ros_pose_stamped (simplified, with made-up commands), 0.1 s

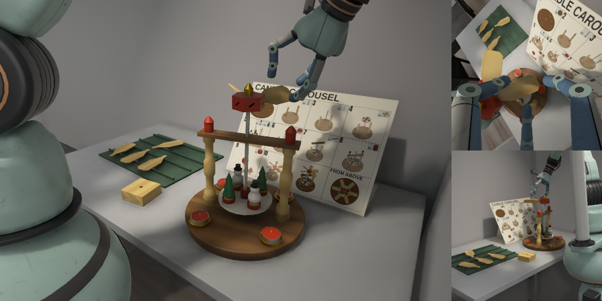R 410 -189 296, 18 52 -84, 29 -84 -46, 62, tips 0 -39 146, 34 19 147, -34 20 147. Base. Camera -150 -400 399, 77 50 -40, 55 -84 1
pose: {position: {x: 0.4099, y: -0.1893, z: 0.2957}, orientation: {x: -0.951, y: -0.119, z: -0.125, w: 0.255}}
gripper: {position: 0.0620}
thumb: {thumb_x: 0.0000, thumb_y: -0.0389, thumb_z: 0.1463}
index: {index_x: 0.0337, index_y: 0.0193, index_z: 0.1470}
middle: {middle_x: -0.0338, middle_y: 0.0201, middle_z: 0.1469}
base: {forward: 0.0000, left: 0.0000, turn_left: 0.000}

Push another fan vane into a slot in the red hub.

pose: {position: {x: 0.4185, y: -0.1654, z: 0.3203}, orientation: {x: -0.961, y: -0.110, z: -0.108, w: 0.228}}
index: {index_x: 0.0334, index_y: 0.0191, index_z: 0.1469}
middle: {middle_x: -0.0344, middle_y: 0.0208, middle_z: 0.1469}
